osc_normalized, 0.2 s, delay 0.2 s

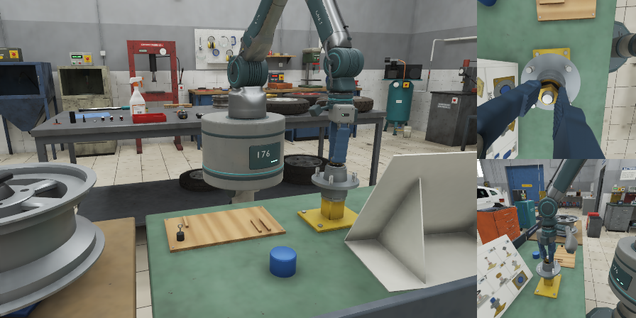R 516 -28 183, 0 -1 -100, -83 56 0, 26. Base. Camera 1096 -707 418, -82 51 -27, 53 85 0

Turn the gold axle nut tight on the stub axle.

[0.033, 0.009, -0.001, -0.006, 0.003, -0.680, 1.00, 0.000, 0.000, 0.000]
